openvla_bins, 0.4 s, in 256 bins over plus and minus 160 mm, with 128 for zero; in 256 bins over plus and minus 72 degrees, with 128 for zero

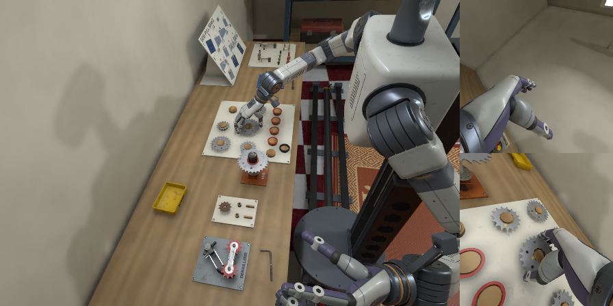R 98 -116 1271, 14 66 74, -96 27 -5, 91, tips 15 5 125, 22 111 122, 4 111 122, -13 110 120, -28 104 102. L 107 167 434, -87 -40 29, 45 -42 79, 96, tips 15 12 123, 21 -106 124, 4 -106 125, -13 -107 122, -28 -104 102. Base. Camera 890, -9 -67 -74

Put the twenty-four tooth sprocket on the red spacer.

126 118 111 127 126 125 202 128 128 128 128 128 128 128 128 128 128 128 128 128 128 128 128 128 128 128 128 128 255 128 128 128 128 128 128 128 128 128 128 128 128 128 128 128 128 128 128
